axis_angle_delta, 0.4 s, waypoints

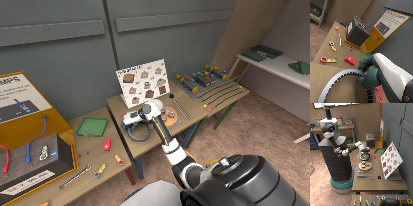R 472 -128 46, 10 22 -97, 39 89 24, 8, tips 16 34 124, 24 57 125, 6 57 125, -10 42 57, -22 41 52. Base. Camera 100 -47 648, 57 -39 -72, -53 -85 4

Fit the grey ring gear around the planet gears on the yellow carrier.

position: -1.1 -2.4 4.7; rotation: 0.92 -0.40 0.00 16.5; gripper: 0.0; thumb: 0.3 2.8 -1.2; index: -0.3 -1.4 -0.6; middle: -0.1 -1.4 -0.7; ring: 0.0 0.0 0.0; little: 0.0 0.0 0.0
base: 0.0 0.0 0.0
